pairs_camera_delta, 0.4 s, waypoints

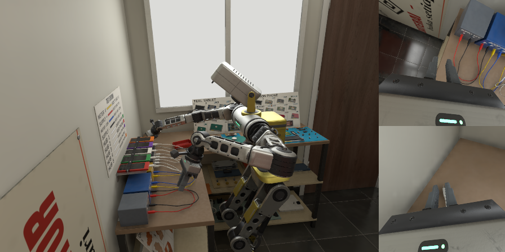R -323 97 1815, -51 48 71, 68 -28 67, 17. L -34 238 916, -37 90 23, -22 -32 92, 21. Base. Camera 740, -6 -94 -34

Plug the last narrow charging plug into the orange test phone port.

R: position x=+5 y=+28 z=+9 rotation rx=-4.6 ry=+1.6 rz=-4.9 | L: position x=+0 y=+0 z=+0
